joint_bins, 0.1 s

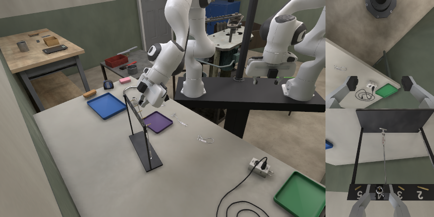R joints -8 4 -12 128 -60 25 86, 632 -576 236, 37 -54 -76, 82 57 0, 13. L joints 43 -2 3 127 0 55 46, 420 -15 235, 0 0 -100, 0 100 0, 80. Camera 1285 -354 696, -79 -16 -59, -15 99 -6

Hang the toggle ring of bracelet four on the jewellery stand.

127 131 127 125 129 127 126 30 128 128 128 128 128 128 128 255
